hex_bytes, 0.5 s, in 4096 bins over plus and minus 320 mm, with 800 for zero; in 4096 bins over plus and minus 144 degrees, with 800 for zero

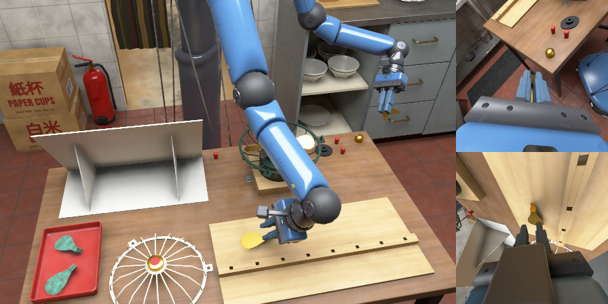R 91 829 633, -42 83 36, 16 45 -88, 19. L 519 823 1131, -28 57 -77, -65 48 59, 11. Base. Camera 901, -1 67 75, 100 1 0

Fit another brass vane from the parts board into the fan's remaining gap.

85782F8B18087FE807FFF800800800800800800FE9800800800
